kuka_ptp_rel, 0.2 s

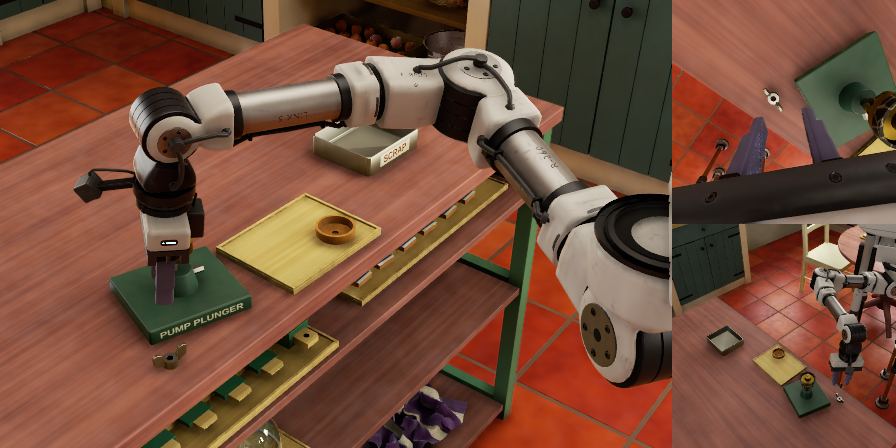R joints 57 102 -87 96 -84 88 10, 788 -80 125, 13 -4 -99, 49 -87 10, 38. Torso joints 567. Camera 337 789 851, 22 -80 -56, -96 -27 1

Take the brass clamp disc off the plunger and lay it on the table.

PTP_REL {A1 2.86, A2 2.96, A3 2.66, A4 -0.04, A5 -0.31, A6 -1.11, A7 12.77}
